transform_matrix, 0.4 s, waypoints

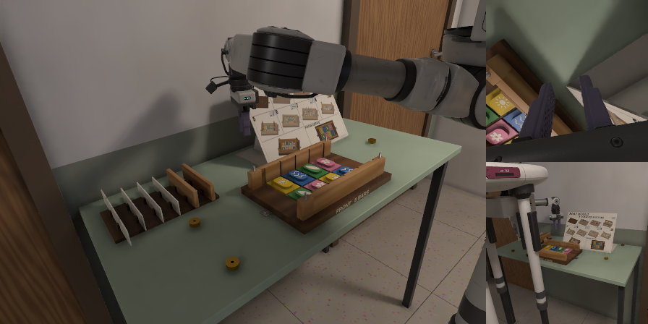R 743 135 150, 0 -1 -100, 92 -39 0, 28. Base. Camera 77 634 445, 73 -53 -44, -61 -79 -7
matrix: 0.389 0.921 -0.004 0.743 0.921 -0.389 -0.008 0.135 -0.009 -0.001 -1.000 0.150; gripper: 0.028
base: 0.000 0.000 0.000

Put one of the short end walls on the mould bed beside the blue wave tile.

matrix: 0.857 0.515 0.002 0.771 0.515 -0.857 -0.008 0.225 -0.002 0.008 -1.000 0.131
